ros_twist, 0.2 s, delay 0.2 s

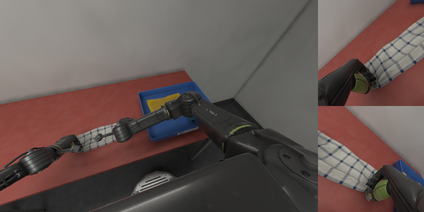R 420 78 16, 1 1 -100, 100 1 1, 3, tips 15 32 125, 21 49 125, 4 51 125, -13 47 121, -28 51 109. L 401 331 16, 2 0 -100, -100 -1 -2, 0, tips 14 -35 125, 21 -49 125, 4 -51 125, -13 -47 121, -28 -49 109. Base. Camera 93 -21 609, 60 -19 -78, -30 -96 0

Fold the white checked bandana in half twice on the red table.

right_twist: {linear: {x: 0.000, y: 0.000, z: 0.000}, angular: {x: 0.00, y: 0.00, z: 0.00}}
right_gripper: {position: 0.000}
right_thumb: {thumb_x: 0.009, thumb_y: 0.068, thumb_z: -0.030}
right_index: {index_x: -0.004, index_y: -0.043, index_z: -0.018}
right_middle: {middle_x: 0.002, middle_y: -0.019, middle_z: -0.011}
right_ring: {ring_x: 0.000, ring_y: 0.000, ring_z: 0.000}
right_little: {little_x: 0.000, little_y: 0.000, little_z: 0.000}
left_twist: {linear: {x: 0.000, y: 0.000, z: 0.000}, angular: {x: 0.00, y: 0.00, z: 0.00}}
left_gripper: {position: 0.000}
left_thumb: {thumb_x: 0.000, thumb_y: 0.000, thumb_z: 0.000}
left_index: {index_x: 0.000, index_y: 0.000, index_z: 0.000}
left_middle: {middle_x: 0.000, middle_y: 0.000, middle_z: 0.000}
left_ring: {ring_x: 0.000, ring_y: 0.000, ring_z: 0.000}
left_little: {little_x: 0.000, little_y: 0.000, little_z: 0.000}
cmd_vel: {linear: {x: 0.000, y: 0.000}, angular: {z: 0.00}}
